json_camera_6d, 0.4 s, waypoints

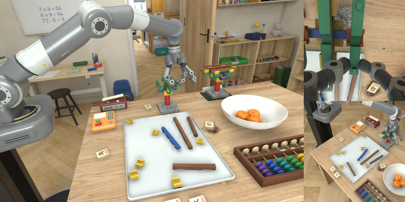R 140 -107 1001, 13 87 48, 97 -21 12, 10, tips 0 -18 175, 30 95 176, 0 15 177, -30 95 176. Base. Camera 552, -7 -89 -45
{"arm": {"position": [0.140, -0.107, 1.001], "rotation": [-0.203, -0.449, 0.870, 0.970, -0.211, 0.117], "gripper": 0.010, "thumb": [0.000, -0.018, 0.175], "index": [0.030, 0.095, 0.176], "middle": [0.000, 0.015, 0.177], "ring": [-0.030, 0.095, 0.176]}, "base": [0.000, 0.000, 0.000]}

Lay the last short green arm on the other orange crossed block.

{"arm": {"position": [0.141, -0.104, 1.003], "rotation": [-0.203, -0.447, 0.871, 0.970, -0.214, 0.116], "gripper": 0.000, "thumb": [0.000, -0.009, 0.172], "index": [0.030, 0.095, 0.176], "middle": [0.000, 0.002, 0.172], "ring": [-0.030, 0.095, 0.176]}, "base": [0.000, 0.000, 0.000]}
